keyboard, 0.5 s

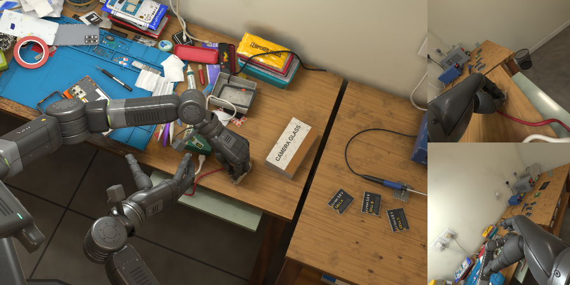R -48 1312 618, -7 33 94, 100 8 4, 96, tips 15 -12 123, 21 106 124, 4 106 125, -13 107 122, -28 104 102. L 130 1670 753, 15 97 -20, -86 23 47, 0, tips 14 -45 123, 21 -55 126, 4 -50 124, -12 -47 122, -28 -49 109. Camera 1685, 4 89 45, 100 -5 0

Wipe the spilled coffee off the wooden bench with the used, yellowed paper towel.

R> a1 L> a3 f1 w11
